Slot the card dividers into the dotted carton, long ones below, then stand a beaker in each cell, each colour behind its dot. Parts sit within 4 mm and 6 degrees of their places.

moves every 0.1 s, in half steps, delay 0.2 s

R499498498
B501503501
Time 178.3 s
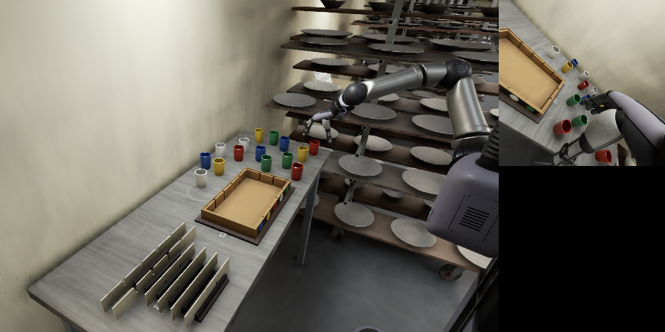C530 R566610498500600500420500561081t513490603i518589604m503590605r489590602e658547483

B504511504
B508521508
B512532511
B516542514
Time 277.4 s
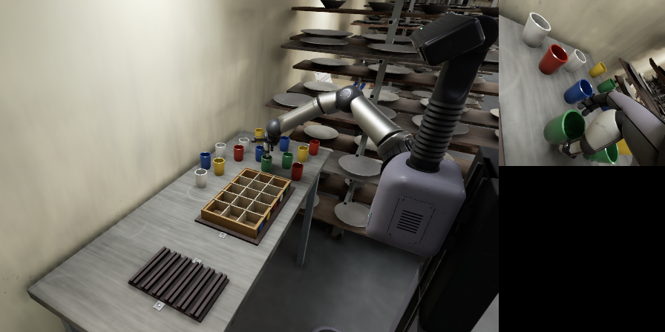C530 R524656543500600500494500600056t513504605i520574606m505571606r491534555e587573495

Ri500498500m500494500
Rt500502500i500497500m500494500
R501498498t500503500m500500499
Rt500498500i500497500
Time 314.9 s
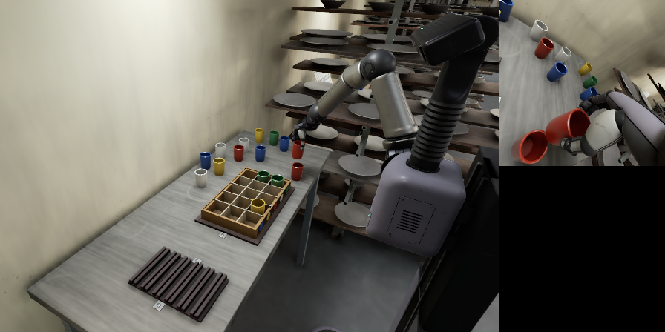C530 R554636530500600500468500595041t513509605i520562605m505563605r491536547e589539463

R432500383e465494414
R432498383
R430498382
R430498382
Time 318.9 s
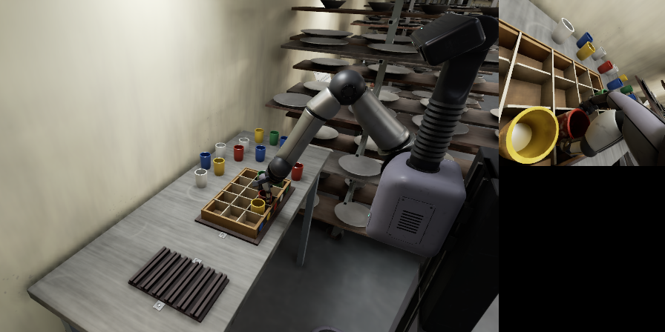C530 R520658472503600501468500595045t513507604i520564605m506564605r491536547e567550446

R510448511500502500500t500496500m500511500r500498505
R526454534500506500500t500499500r500498506e541470525
R544464559500510500500i500503500m499503500r500499505e543474534
R561480582500516500500r500500504e538480537
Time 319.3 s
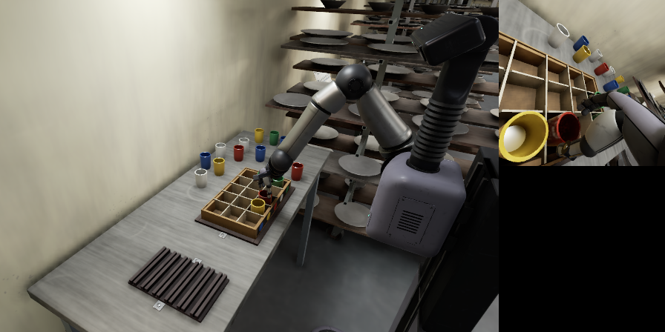C530 R521650473503600501468500595062t513500605i520575606m506575605r492534550e573545448

R568490593499520502500e534486536
R571498598499522502500e530492537
R573498598501524502500e529496539
R573500598501524502500
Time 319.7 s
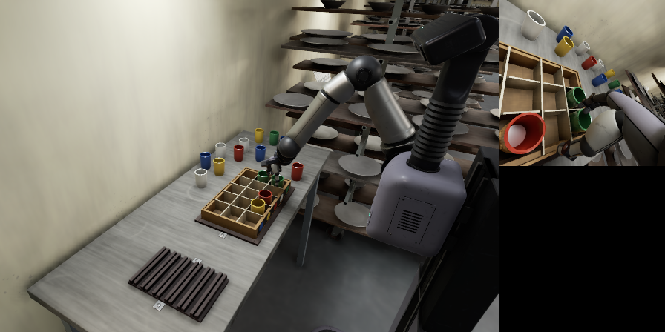C530 R531646488502600500478500598063t513502604i520577606m505577606r492534555e580542455

R573498598499524502500
R573498598500522500500
R571500598500522500500e530506549
R568504593502522501500e526510548
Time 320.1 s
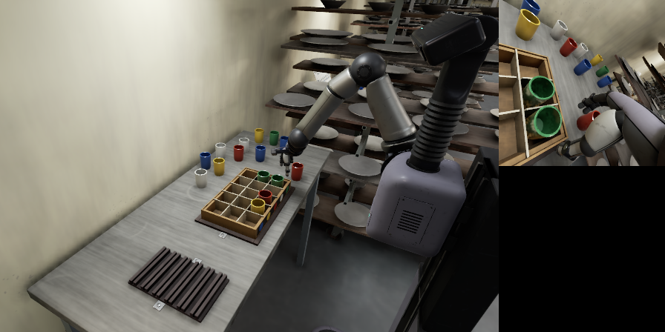C530 R542646504501600500491500600062t513502604i520577606m505577606r492534555e583541460

R561510582501518502500e521514547
R544516559502512501500
R528520534
R513514514
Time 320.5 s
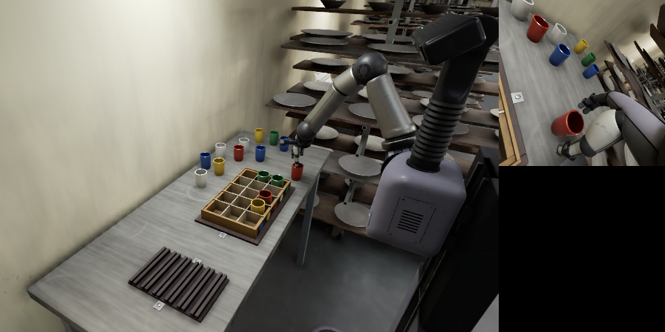C530 R556648523500600499505501600062t513502604i520577606m505577606r492534555e589544471

hold
hold
hold
hold
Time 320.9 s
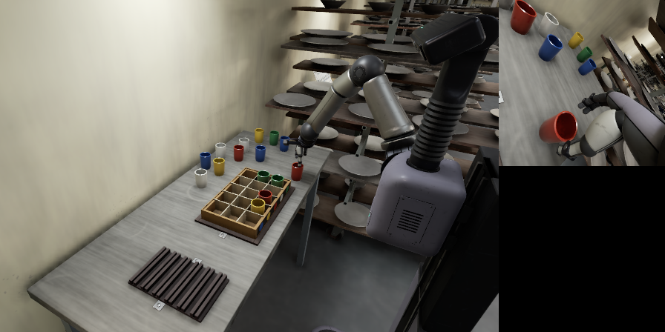C530 R558650527500600500507500600062t513502604i520577606m505577606r492534555e588545472

hold
R497498497
hold
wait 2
R499512498t500504500i500497500m500496500
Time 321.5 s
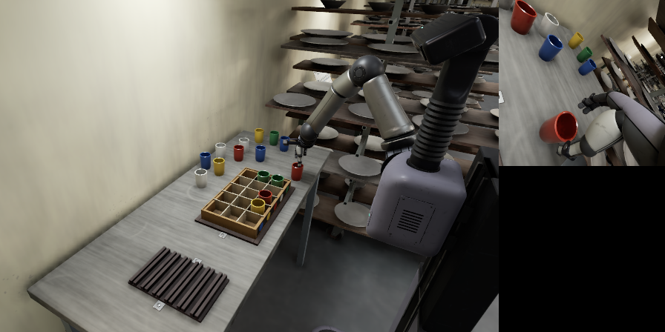C530 R558650527500600500507500600062t513502604i520577606m505577606r492534555e587545472

R496526499t500505500i500496500m500495500
R496538499t500505500i500496500
R498540499t500505500i500496500m500495500
R498532499t500505500i500496500m500495500
R501520498i500496500m500495500
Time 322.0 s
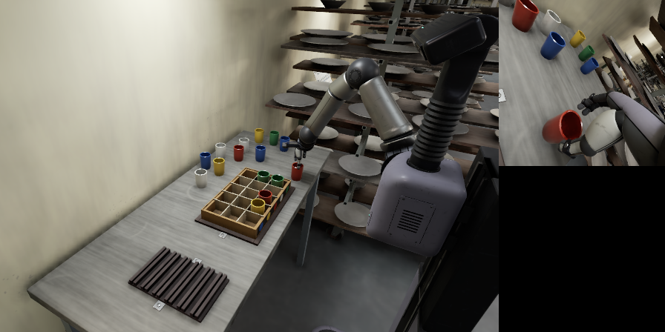C530 R557654527500600500507500600055t513506604i520573606m505573606r492534555e584548473

Rt500504500i500495500m500495500
Rt500504500i500495500m500499500
Rt500499500i500495500
Ri500498500
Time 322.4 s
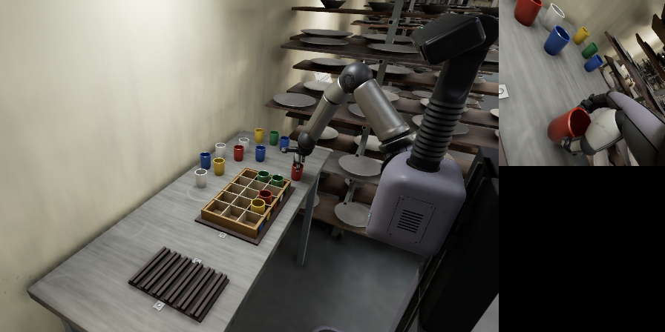C530 R557659527500600500507500600046t513510605i520568606m505568606r492534555e581551474

Rt500504500m500496499
Rt500510499i499497499m500495499r500500498
Rt501514498i499495499m500494498
Rm500494499r500500497
Ri499494500m500493499
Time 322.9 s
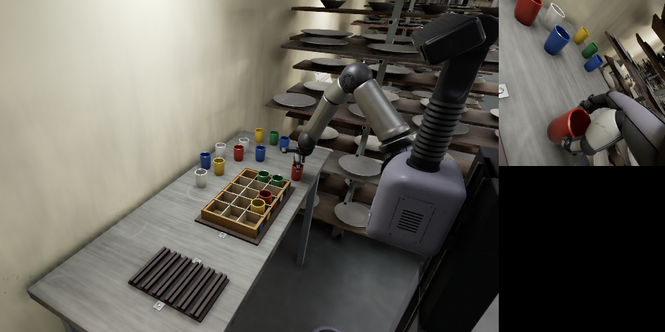C530 R557659527500600500507500600042t513511604i520566605m505567605r492534554e581551475

R501496498r500500498
R501488498r500500498
R501476498t500512499i500494499r500500498
R499458498
R499440498r500501498
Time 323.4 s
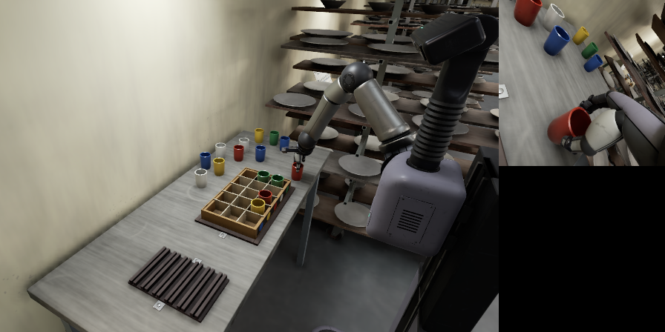C530 R557658527500600500507500600042t513511604i520566606m505567606r492534551e582550474

R499420496500498500500e557456482
R494408490500496500500e571454482
R474416472500490500500r500501498
R449434451500486500500
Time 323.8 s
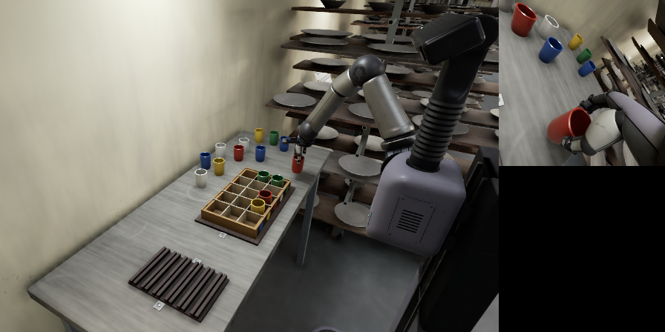C530 R557645527500600500506500600042t513511604i520565605m505566606r492535549e591542471

R425460430500482500500
R411482416500480500500e477494469
R404494410500478500500
R402498410500478500500
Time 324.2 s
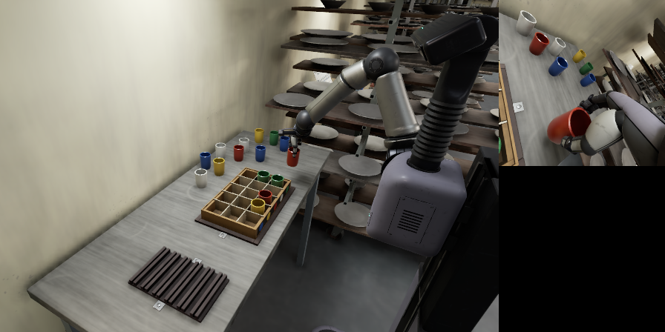C530 R545636516500600500495500600042t513511604i520565605m505566606r492536547e592539465

R402498410500478500500
R402498408500480500500e457512474
R402498408498480501500e458514478
R404498408498478501500e458518478
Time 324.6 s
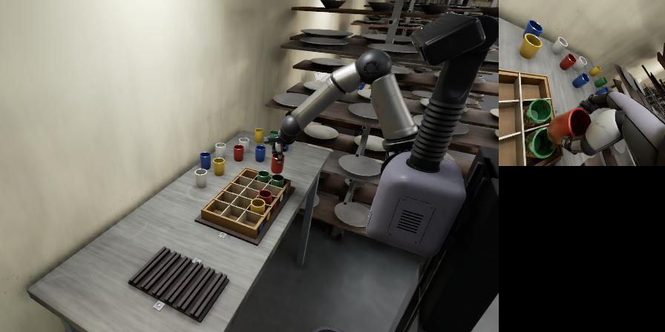C530 R530636502500600501484500599042t513511604i520565605m505566606r492536547e586540460

R409502414499480502500e455520476
R416504420500484500500e454524477
R436510437500490500500e460524481
R457514458
